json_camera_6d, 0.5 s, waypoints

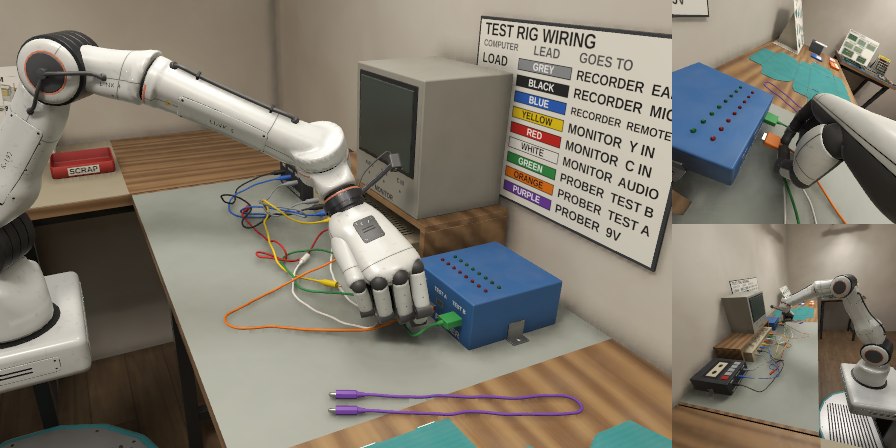R 111 148 889, 26 87 42, 38 31 -87, 0, tips 24 55 154, 26 77 157, 9 63 93, -14 60 83, -30 58 75. Base. Camera 519, 0 -92 -40
{"arm": {"position": [0.111, 0.148, 0.889], "rotation": [0.890, -0.382, 0.248, 0.377, 0.309, -0.873], "gripper": 0.000, "thumb": [0.024, 0.055, 0.154], "index": [0.026, 0.077, 0.157], "middle": [0.009, 0.063, 0.093], "ring": [-0.014, 0.060, 0.083], "little": [-0.030, 0.058, 0.075]}, "base": [0.000, 0.000, 0.000]}

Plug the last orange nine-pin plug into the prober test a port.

{"arm": {"position": [0.116, 0.147, 0.890], "rotation": [0.878, -0.392, 0.275, 0.406, 0.304, -0.862], "gripper": 0.000, "thumb": [0.025, 0.059, 0.153], "index": [0.027, 0.073, 0.155], "middle": [0.009, 0.063, 0.093], "ring": [-0.014, 0.060, 0.083], "little": [-0.031, 0.058, 0.076]}, "base": [0.000, 0.000, 0.001]}
